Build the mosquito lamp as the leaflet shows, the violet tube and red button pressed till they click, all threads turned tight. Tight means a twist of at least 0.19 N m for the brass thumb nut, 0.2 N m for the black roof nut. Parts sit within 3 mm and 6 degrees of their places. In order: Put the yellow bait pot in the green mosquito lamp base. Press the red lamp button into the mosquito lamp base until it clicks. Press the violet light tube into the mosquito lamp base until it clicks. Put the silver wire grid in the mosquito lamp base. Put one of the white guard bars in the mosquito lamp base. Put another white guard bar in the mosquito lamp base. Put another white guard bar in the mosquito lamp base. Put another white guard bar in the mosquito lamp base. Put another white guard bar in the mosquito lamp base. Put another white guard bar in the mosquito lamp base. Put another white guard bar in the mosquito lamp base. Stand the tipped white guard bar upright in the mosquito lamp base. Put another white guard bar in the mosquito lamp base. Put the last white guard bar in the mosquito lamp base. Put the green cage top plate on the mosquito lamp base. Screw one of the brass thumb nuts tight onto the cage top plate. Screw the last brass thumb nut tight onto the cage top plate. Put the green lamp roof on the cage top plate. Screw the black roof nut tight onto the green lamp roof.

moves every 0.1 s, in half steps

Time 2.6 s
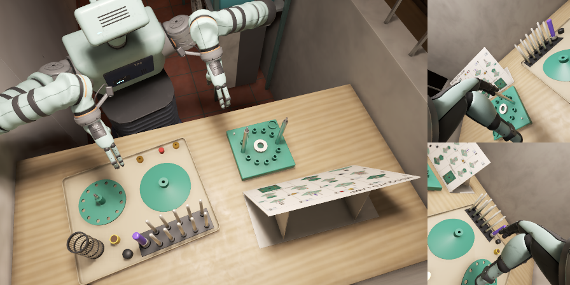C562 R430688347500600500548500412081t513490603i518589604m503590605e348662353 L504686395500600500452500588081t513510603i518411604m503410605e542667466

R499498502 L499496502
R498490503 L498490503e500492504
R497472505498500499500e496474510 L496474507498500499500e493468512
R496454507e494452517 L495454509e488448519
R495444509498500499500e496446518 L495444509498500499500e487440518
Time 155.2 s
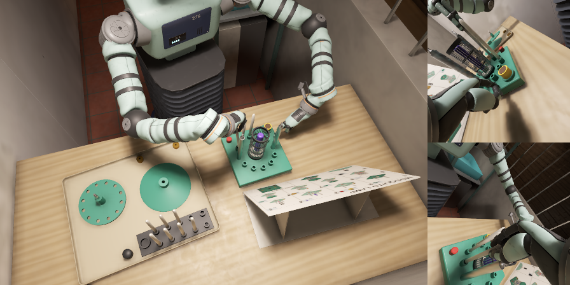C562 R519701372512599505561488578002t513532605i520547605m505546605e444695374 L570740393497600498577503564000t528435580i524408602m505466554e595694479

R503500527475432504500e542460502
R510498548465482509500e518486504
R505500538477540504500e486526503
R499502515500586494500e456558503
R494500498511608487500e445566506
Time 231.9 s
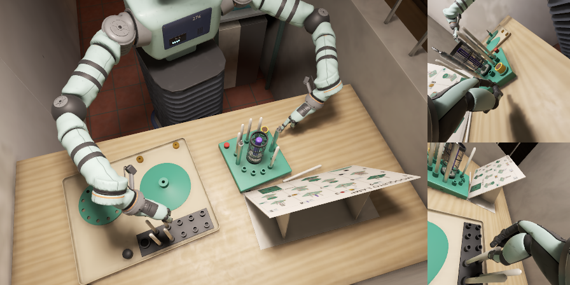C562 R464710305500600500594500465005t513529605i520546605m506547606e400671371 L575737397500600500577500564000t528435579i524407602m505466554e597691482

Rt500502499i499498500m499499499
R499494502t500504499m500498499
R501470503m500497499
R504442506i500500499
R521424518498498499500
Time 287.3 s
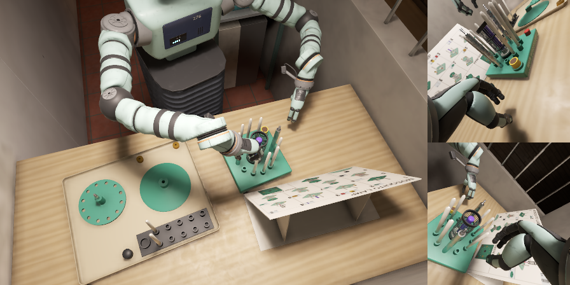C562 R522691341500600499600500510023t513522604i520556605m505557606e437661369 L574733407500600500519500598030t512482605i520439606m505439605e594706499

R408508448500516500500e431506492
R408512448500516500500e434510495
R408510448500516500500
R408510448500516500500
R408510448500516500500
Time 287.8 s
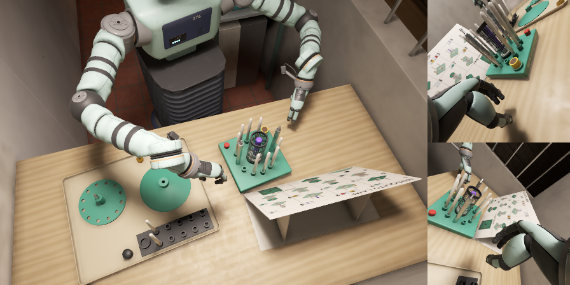C562 R497695326500600500600500494023t513522604i520556605m505557606e417663368 L574733407500600500519500598030t512482605i520439606m505439605e594706499

R410512448500518500500
R410512448500518500500
R410510448499516502500
R411510451499516502500
R413510452500516500500e475500506
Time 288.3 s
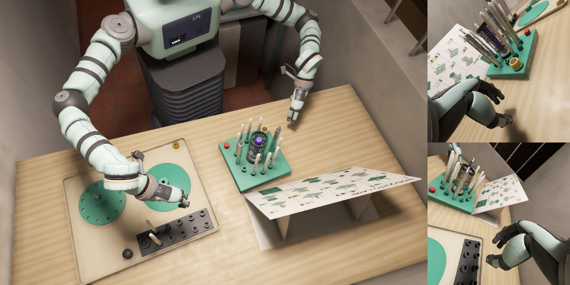C562 R472699312500600500598500478023t513522604i520556605m505557606e404665370 L574733407500600500519500598030t512482605i520439606m505439605e594706499

R417510453500516500500
R430506460499514502500
R443504469499510502500
R459502479500508500500
R471502485
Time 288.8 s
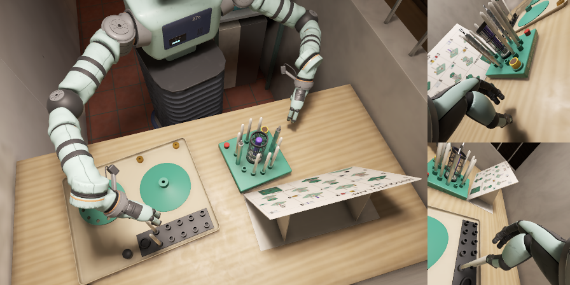C562 R456701302500600500595500468023t513522604i520556605m505557606e400666371 L574733407500600500519500598030t512482605i520439606m505439605e594706499

R485500495
R496498501499502502500
hold
hold
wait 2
R501496503
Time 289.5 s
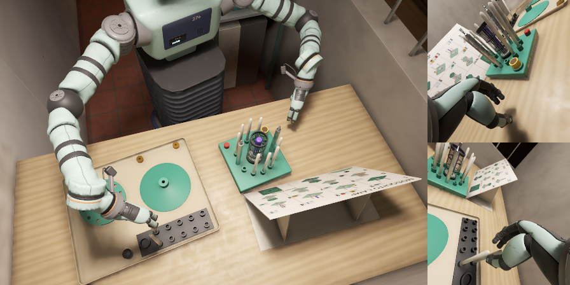C562 R454702301500600500594500467023t513522604i520556605m505557606e400666371 L574733407500600500519500598030t512482605i520439606m505439605e594706499

R503496503
hold
R501496504
hold
hold
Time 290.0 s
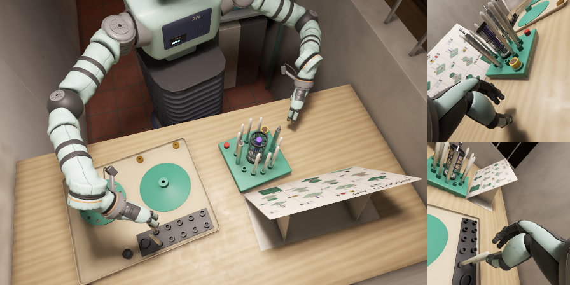C562 R455701301500600500594500467023t513522604i520556605m505557606e400666371 L574733407500600500519500598030t512482605i520439606m505439605e594706499

R498518506
R497536508501500498500
R498536506
R499528504
R499514502
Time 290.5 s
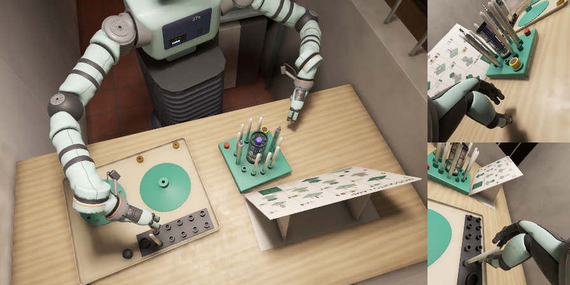C562 R455710302500600500594500467023t513522604i520556605m505557606e398670372 L574733407500600500519500598030t512482605i520439606m505439605e594706499

R499502502
hold
hold
Rt500503500i500498500m500497500
Rt500506500i500496500m500494500
Ri500496500
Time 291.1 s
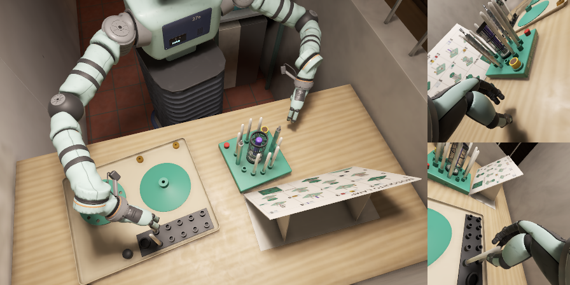C562 R455710302500600500594500467016t513525605i520554605m505553606e398670372 L574733407500600500519500598030t512482605i520439606m505439605e594706499

Rt500505500i500496500m500494500
Rt500504500i500495500m500494500
Rt500504500m500494500
Rt500504500i499495500m500494499
Rt499500500i499495500m500499499
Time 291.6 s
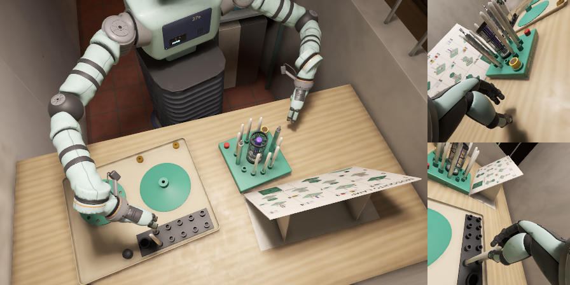C562 R455710302500600500594500467005t513530605i520547605m505547606e398670372 L574733407500600500519500598030t512482605i520439606m505439605e594706499

Ri500495500
Rt500502499i500496500m500499499
R501492504t500505499i500500499m500497499
R501470504
R504448506498498499500
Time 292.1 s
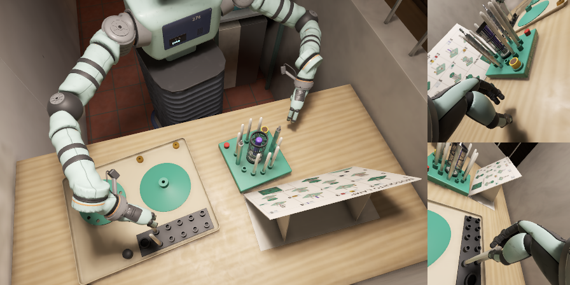C562 R455706302500600500595500467003t513530605i520545605m505547606e398669372 L574733407500600500519500598030t512482605i520439606m505439605e594706499

R519436518500492500500
R538436531500486500500
R560452545500480500500e524478494
R578470556500474500500e527486495
R584478562500470500500
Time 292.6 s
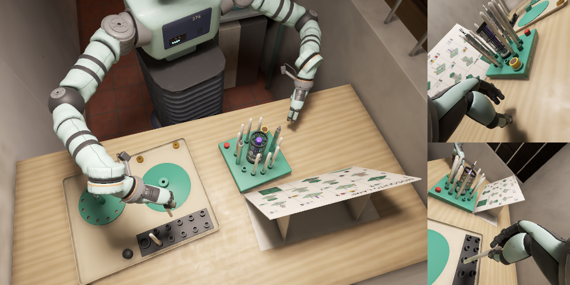C562 R470694312500600500599500485003t513531605i520546605m505547606e402663371 L574733407500600500519500598030t512482605i520439606m505439605e594706499

R584482562500470500500
R584482562500470500500
R584482562500470500500
R584482562500472500500
R584482562500472500500
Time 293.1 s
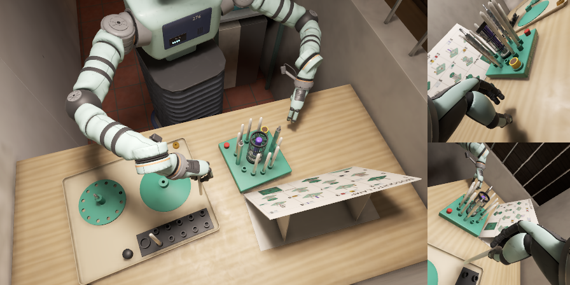C562 R491690327500600499599500511003t513531605i520546605m505547606e414663368 L574733407500600500519500598030t512482605i520439606m505439605e594706499

R583482560500470500500e569492497
R583482560501470498500e575490499
R582480562501470498500
R582482562500472500500
R579484558500472500500
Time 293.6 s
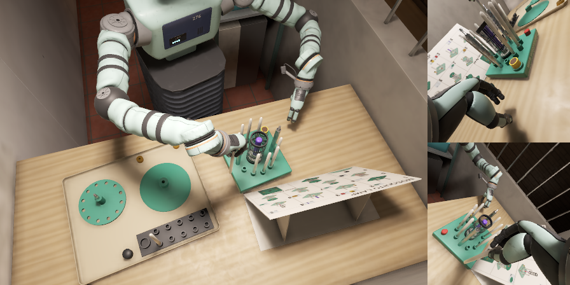C562 R517686345499600499591501541003t513531605i520546605m505547606e434660369 L574733407500600500519500598030t512482605i520439606m505439605e594706499

R570490553500474500500
R548510539501482498500
R526528522501490498500
R507532509
R497526501
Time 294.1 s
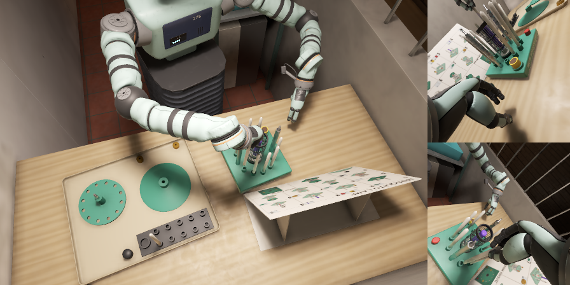C562 R527691352500600500586500552003t513531605i520546605m505547606e446663371 L574733407500600500519500598030t512482605i520439606m505439605e594706499

R496514501
R497502503
hold
hold
hold
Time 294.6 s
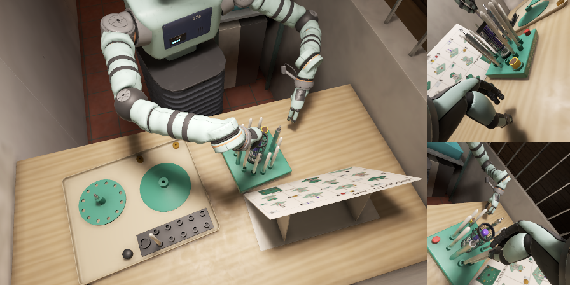C562 R527693352500600500586500551003t513531605i520546605m505547606e445664371 L574733407500600500519500598030t512482605i520439606m505439605e594706499

hold
R496496501
R494496500
hold
hold
R497498501
